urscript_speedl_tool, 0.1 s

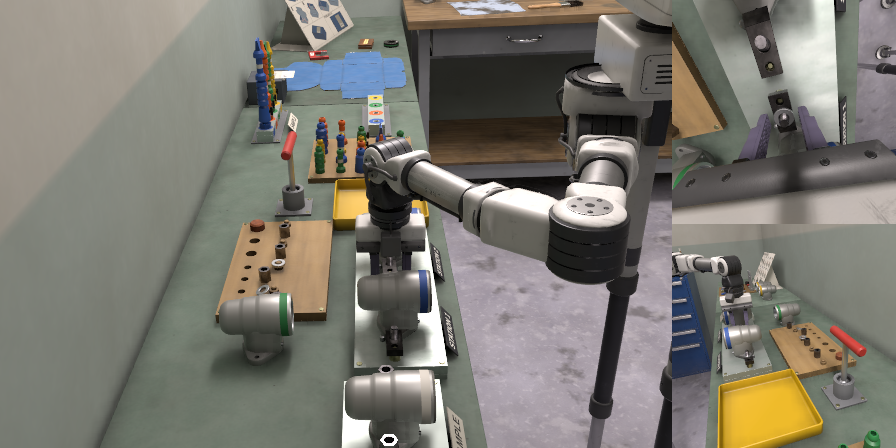R 59 684 1082, 0 100 0, 100 0 -4, 38. Base. Camera 746, -2 46 89, 100 5 0

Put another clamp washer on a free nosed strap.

speedl(in_tool([0.000, 0.000, -0.090, 0.00, 0.00, 0.00]), a=5)
rq_move(168)
set_base([0.000, 0.000, 0.00])
